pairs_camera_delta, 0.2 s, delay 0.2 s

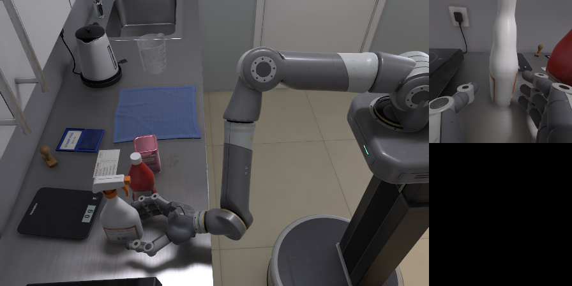R -216 237 1029, -96 12 25, 9 -72 69, 86, tips 0 -57 176, 30 52 178, 0 52 178, -30 52 178. Camera 963, -1 -69 -72

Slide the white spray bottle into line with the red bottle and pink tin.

position x=-39 y=-4 z=+4 rotation rx=+0.0 ry=+0.0 rz=-0.2 grip=-13 thumb thumb_x=+0 thumb_y=+6 thumb_z=+0 index index_x=+0 index_y=-8 index_z=+0 middle middle_x=+0 middle_y=-7 middle_z=+0 ring ring_x=+0 ring_y=-7 ring_z=+0
